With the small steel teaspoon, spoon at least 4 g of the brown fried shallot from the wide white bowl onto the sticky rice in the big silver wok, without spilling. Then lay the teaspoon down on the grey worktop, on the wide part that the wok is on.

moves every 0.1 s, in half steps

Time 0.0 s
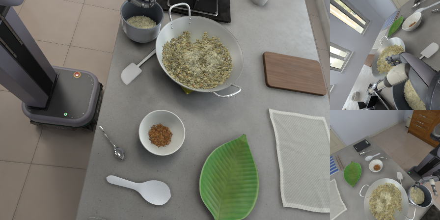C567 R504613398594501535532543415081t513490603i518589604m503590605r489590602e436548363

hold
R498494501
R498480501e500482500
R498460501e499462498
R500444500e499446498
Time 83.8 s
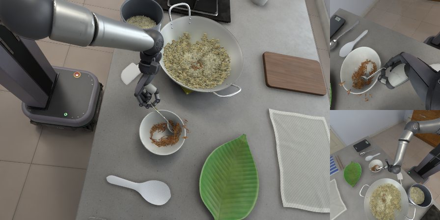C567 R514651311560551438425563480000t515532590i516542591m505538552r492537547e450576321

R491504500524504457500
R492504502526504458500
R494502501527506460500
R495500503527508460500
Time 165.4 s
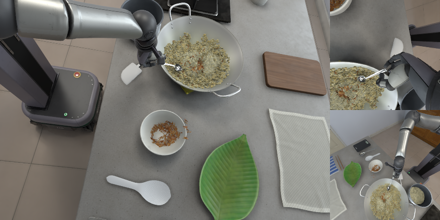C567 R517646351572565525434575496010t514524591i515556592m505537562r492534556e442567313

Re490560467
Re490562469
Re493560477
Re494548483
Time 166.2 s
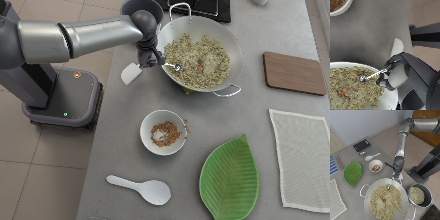C567 R518646350572565525434575496010t514524591i515556592m505537562r492534556e440580307

hold
hold
hold
hold
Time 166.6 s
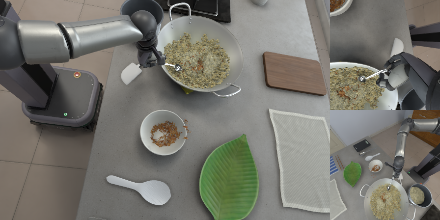C567 R518646350572565525434575496010t514524591i515556592m505537562r492534556e440580307

hold
hold
hold
R499498503505504502500t500502499i500498499
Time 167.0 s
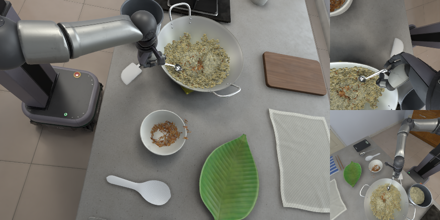C567 R518646350572565525434575496010t514524591i515556592m505537562r492534556e440580307

R501496502510508502500t501504498i501495498m500500498r500500498
R501496502510510502500t500501499i500498499m500500499r500500499
Rt500503499i500497499m500500499r500500499
Rt500500501i500500501m500500501r500500501
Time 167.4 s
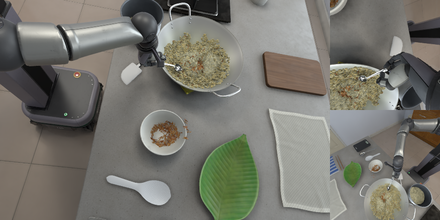C567 R518646350572565524433574503005t514527590i515552591m505536561r492534555e440581307

Rt500499500i500499500
Rt500499501i500501501
hold
hold
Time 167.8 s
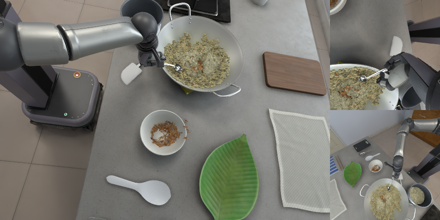C567 R518646350572565524433574503006t514526591i515553592m505536562r492534555e440581307

hold
R496500502
hold
hold
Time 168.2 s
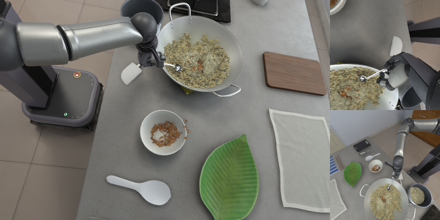C567 R518646350572564524433574503006t514526591i515553592m505536562r492534555e440581307

hold
R499498503
Rt500505500i500495500
hold
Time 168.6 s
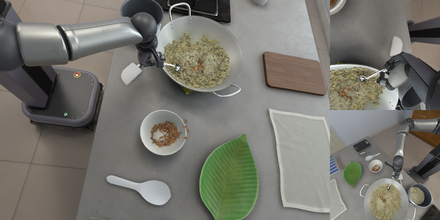C567 R518646350572565524433574503003t514528591i515551592m505536562r492534555e440581307

Ri500495500
Rt500503500i500495500
Ri500495500
Rt500503500i501495500
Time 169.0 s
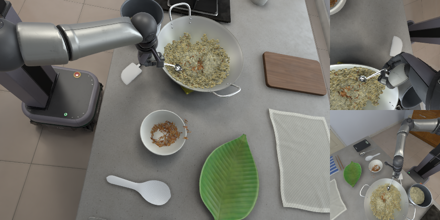C567 R518646350572565524433574503000t514531591i516546592m505536562r492534555e440581307

Rt500504499
Rt500501499i500498499
Rt501503497i501496497m500500498r500500498
Rm500500497
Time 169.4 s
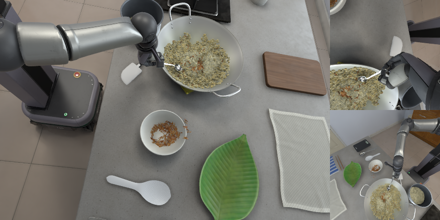C567 R518646350572565524433574503000t514532590i516544592m505537561r492534554e440581307

Rt501504498i501495497r500500497
Ri500496498m500500497
Rr500500498
Rm500500497r500500498
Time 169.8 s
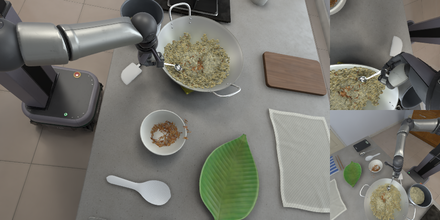C567 R518646350572565524433574503000t515532590i516544592m505537558r492534552e440581307

Rr500500498
hold
Rm500500498r500501498
hold
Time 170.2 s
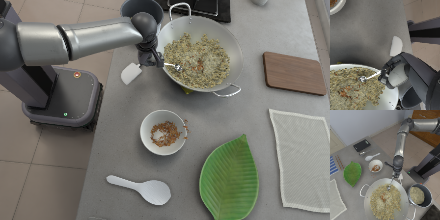C567 R518646350572565524433574503000t514532590i516544592m505537556r492534550e440581307

hold
hold
hold
hold
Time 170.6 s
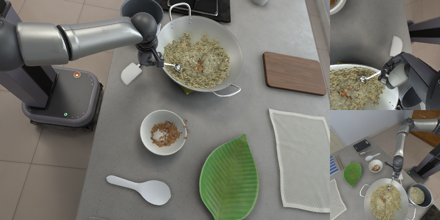C567 R518646350572565524433574503000t514532590i516544592m506537555r492535549e440581307

hold
hold
hold
hold
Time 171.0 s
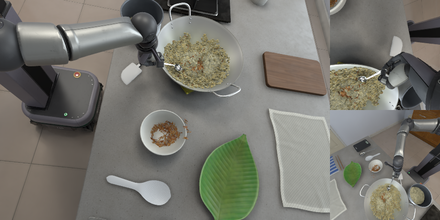C567 R518646350572565524433574503000t514532590i516544592m506537555r492535549e440581307

hold
hold
hold
hold
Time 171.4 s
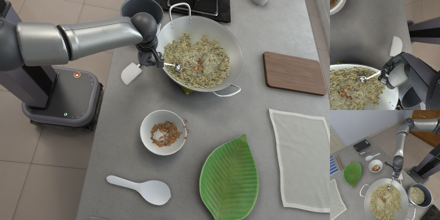C567 R518646350572565524433574503000t514532590i516544592m506537555r492535549e440581307

hold
hold
hold
hold
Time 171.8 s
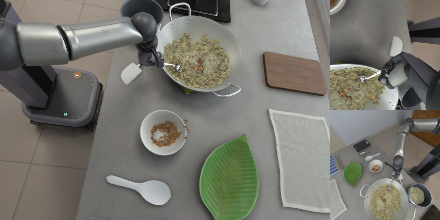C567 R518646350572565524433574503000t515532590i516544592m506537555r492535549e440581307

hold
hold
hold
hold
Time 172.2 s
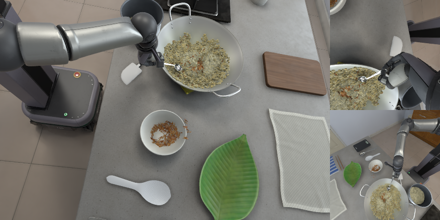C567 R518646350572565524433574503000t515532590i516544592m506537555r492535549e440581307

hold
hold
hold
hold
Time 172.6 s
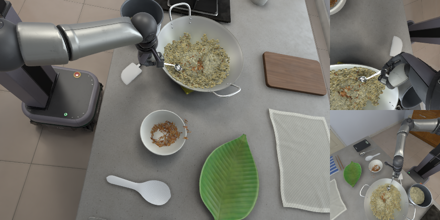C567 R518646350572565524433574503000t515532590i516544592m506537555r492535549e440581307

hold
hold
hold
hold
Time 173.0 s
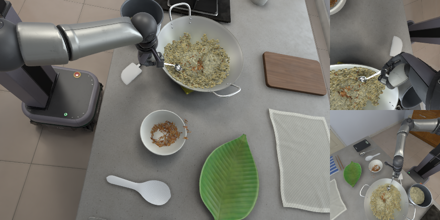C567 R518646350572565524433574503000t515532590i516544592m506537555r492535549e440581307

hold
hold
hold
hold
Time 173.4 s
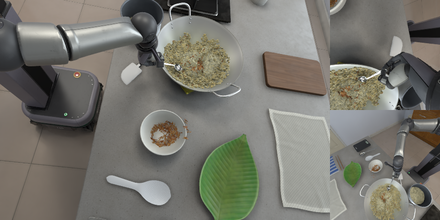C567 R518646350572565524433574503000t515532590i516544592m506537555r492535549e440581307

hold
hold
hold
hold
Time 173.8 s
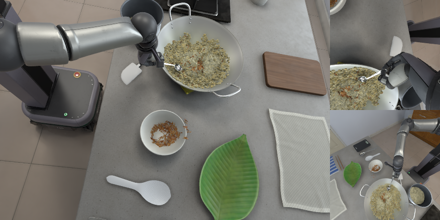C567 R518646350572565524433574503000t515532590i516544592m506537555r492535549e440581307

hold
hold
hold
hold
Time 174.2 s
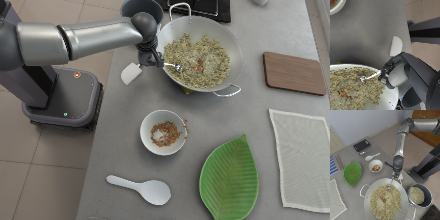C567 R518646350572565524433574503000t515532590i516544592m506537555r492535549e440581307

R499490503t501505498i501495497m500501500r500501499
R499480503t502510495i502490494r500501500
R501466502497500499500t502515491i503486490r500501500
R501458502494500496500m500500499r500500499
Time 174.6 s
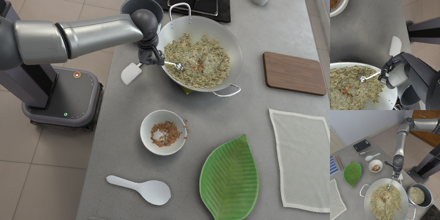C567 R518643350573565524433574503000t515533590i516543592m506537554r492536549e440580307

R499450503483498488500t502516491i503485489
R496446502475498481500r500500499
R492446497466498476500m500500499r500501499
R488448490461498479500
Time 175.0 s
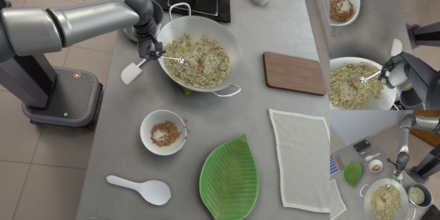C567 R518636350577561518439579493000t514533591i516544592m506537553r492536547e439575306

R485452478456498488500
R482454467454500496500
R479456457452502501500
R478458455451504504500
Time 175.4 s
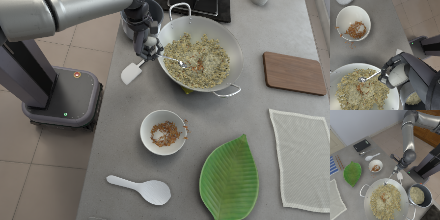C567 R515628344580560501443577471000t514533591i516544592m506537553r492537547e438568308

R477460453450506507500
R477464453451506509500
R482470444453508514500
R485476438457510521500e511488517
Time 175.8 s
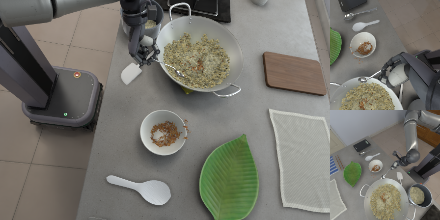C567 R512622335576562482438563454000t514533591i516544592m506537553r492537547e438563310

R491480431462512527500
R494484429464514531500
R498490428467514532500
R498500428468516531500
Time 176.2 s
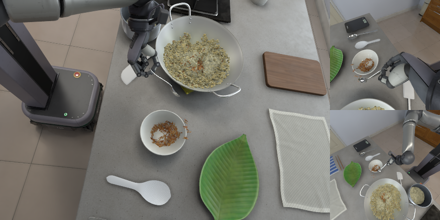C567 R511621322563568464425542448000t514533591i516544592m506537553r492537547e441562314

R495520427475516526500
R493544426481518520500
R492564424486518513500
R490574425489520510500
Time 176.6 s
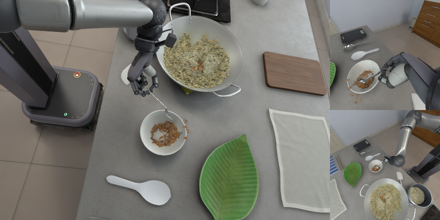C567 R509628309551571451416528453000t514533591i516544592m506537553r492537547e444566316

R492570433492516506500
R492558446494514505500
R495536467
R495518485
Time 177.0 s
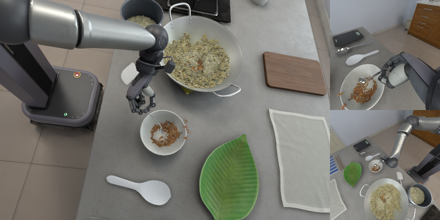C567 R508637300545570445412524458000t514533591i516544592m506537553r492537547e446572315

hold
hold
hold
R494508496491492495500
R488520493481482494500
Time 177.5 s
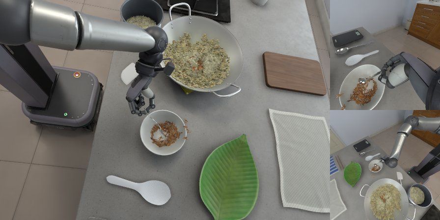C567 R508638300545570445412523458000t514533591i516544592m506537553r492537547e446573315

R481532489474472493500
R478538486471466492500
R478540482469464491500
R479542479469464491500
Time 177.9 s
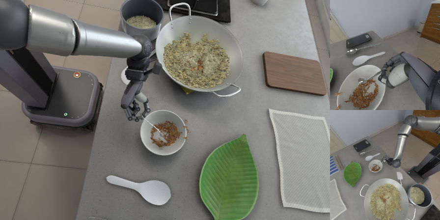C567 R506643297558559444422519440000t514533591i516544592m506537553r492537547e444573313

R480542483474470493500
R487542486484480494500
R496536497495490494500
R508530507505498496500
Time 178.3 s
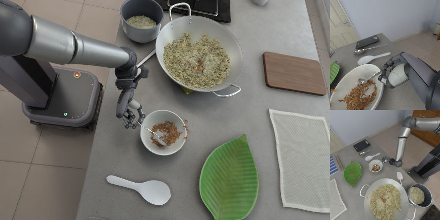C567 R504650294568550446432515428000t514533591i516544592m506537553r492537547e444576312

R521518521513502496500
R532506529520506495500
R535498534524512495500
R532494538523520493500
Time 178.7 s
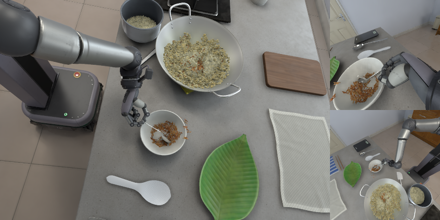C567 R508652298568553449430523432000t514533591i516544592m506537553r492537547e445578313

R529492537522530491500
R527492538522536489500
R527496536521542488500
R524498535517544485500
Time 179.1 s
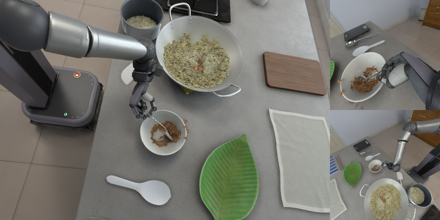C567 R513652303561556444421534449000t514533591i516544592m506537553r492537547e449580318

R522500531514544484500t504515490
R523498529514544482500
R523500529513544480500
R523500529512544479500
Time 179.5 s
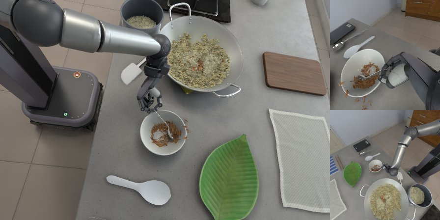C567 R516652307552556436415544470000t515533591i516544592m506537553r492537547e453584325

R525500528509542478500
R523500524509540473500
R516500519509530469500
R506500513510520462500
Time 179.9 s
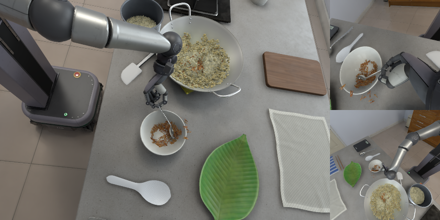C567 R520652311543554427417556493000t515533591i516544592m506537553r492537547e456589332

R496502506512510456500
R492502502515506453500
R492502502517504452500
R495502503517506454500
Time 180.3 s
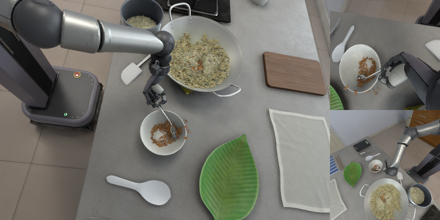C567 R520653312551547428436576504000t515533591i516544592m506537553r492537547e452584323

R495502504520508455500
R495500504520508455500
R493498504517510454500e464494449
R490496503513510454500e463500451
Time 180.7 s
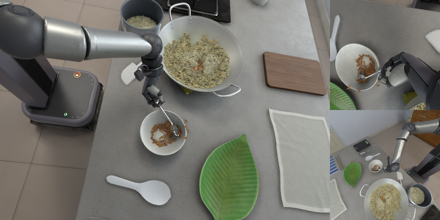C567 R520653312559541430457589515000t515533591i516544592m506537553r492537547e446582314

R488496503510510453500e466498459
R486496503507508454500e468502462
R483496502501506453500
R481494498495502453500
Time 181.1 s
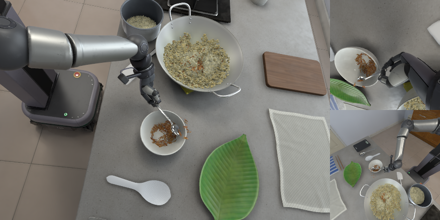C567 R518652312564530429479595521000t515533591i516544592m506537553r492537547e441582307

R480492496489496454500
R481490494483492457500
R481482494480490463500
R482478491479490470500
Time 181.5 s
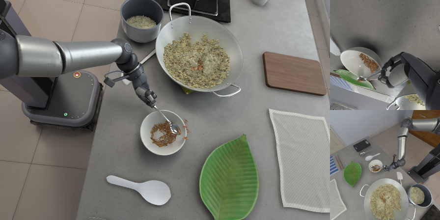C567 R515650311571506429505599514000t515533591i516544592m506537553r492537547e436583303

R488480495483492479500
R492488497
hold
hold
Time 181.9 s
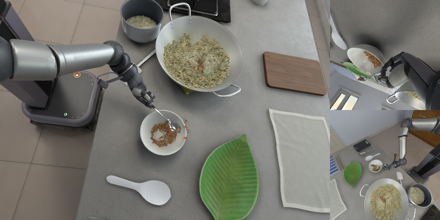C567 R514648310573495432514599507000t515533591i516544592m506537553r492537547e435584301

hold
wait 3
R502490513500496500500
R504480527499490498500
R508470543498482496500
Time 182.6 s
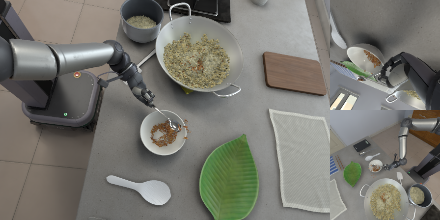C567 R514647311574495433514599507000t515533591i516544592m506537553r492537547e435583301

R508462554497478495500
R510458562498474496500
R513458567498472496500
R514462573498470501500
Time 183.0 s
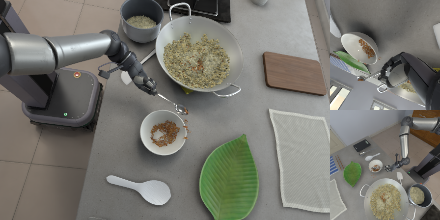C567 R516641320582492444515599508000t515533591i516544592m506537553r492537547e435581302

R516464579498466505500
R516468583495464509500
R519468584495464512500
R521472583494464516500
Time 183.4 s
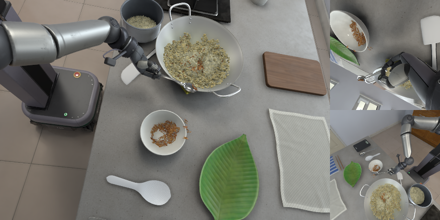C567 R519636334592495460509599509000t515533591i516544592m506537553r492537547e436577304

R521472579491466522500
R521480570484468535500
R519484562476472547500
R522488558472474556500
